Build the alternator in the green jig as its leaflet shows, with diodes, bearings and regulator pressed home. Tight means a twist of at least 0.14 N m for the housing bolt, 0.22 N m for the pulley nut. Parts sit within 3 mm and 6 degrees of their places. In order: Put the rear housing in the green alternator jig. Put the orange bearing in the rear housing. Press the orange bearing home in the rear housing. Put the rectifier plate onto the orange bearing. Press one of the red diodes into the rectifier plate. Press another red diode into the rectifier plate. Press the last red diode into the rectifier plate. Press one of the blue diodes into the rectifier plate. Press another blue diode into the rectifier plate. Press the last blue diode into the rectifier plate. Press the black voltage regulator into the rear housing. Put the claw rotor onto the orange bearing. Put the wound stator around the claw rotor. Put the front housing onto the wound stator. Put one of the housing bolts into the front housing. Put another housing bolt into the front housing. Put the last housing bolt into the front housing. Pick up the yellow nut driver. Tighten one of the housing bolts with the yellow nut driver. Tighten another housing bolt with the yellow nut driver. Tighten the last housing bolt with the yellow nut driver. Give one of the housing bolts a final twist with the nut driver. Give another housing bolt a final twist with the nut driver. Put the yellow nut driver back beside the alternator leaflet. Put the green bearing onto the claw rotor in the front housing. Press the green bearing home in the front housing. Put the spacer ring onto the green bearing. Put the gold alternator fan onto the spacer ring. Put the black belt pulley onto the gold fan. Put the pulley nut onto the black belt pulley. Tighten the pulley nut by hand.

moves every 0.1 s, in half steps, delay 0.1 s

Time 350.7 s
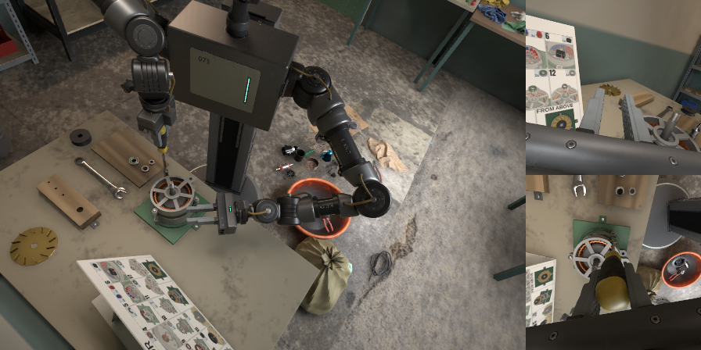C554 R462675394502600499528500596029e412574425 L484696348401500485485500599024e611672359

hold
R497502500502522503500
R497502500502546503500
R497502500501566504500e510498497
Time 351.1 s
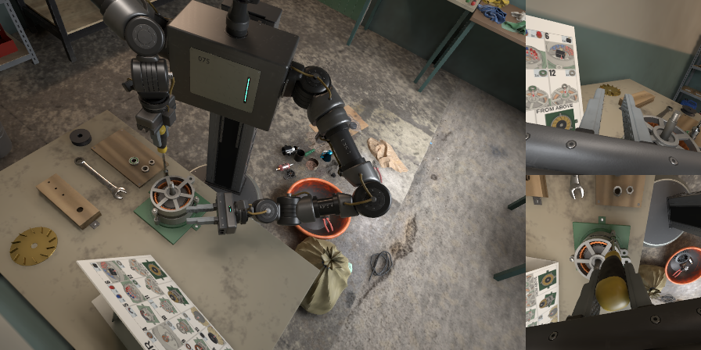C554 R461675394502600500543500591029e412574425 L484697348401500485485500599024e611672359

R497502502501576504500
R497502502500580503500e510496500
R496502501501574502500
R497502500502548503500
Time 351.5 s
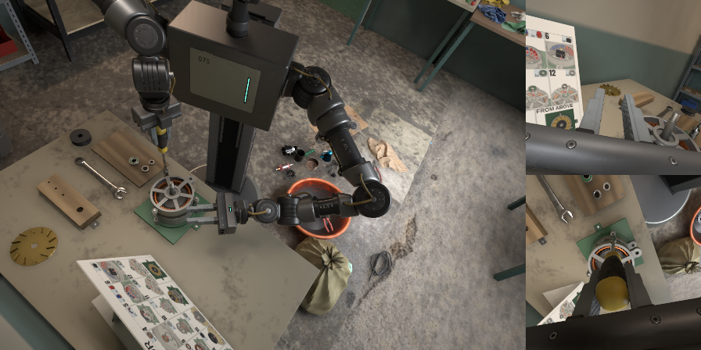C554 R461675394502600499583499556029e412574425 L484696348401500485485500599024e611672359

hold
hold
hold
hold
R497502502500494503500
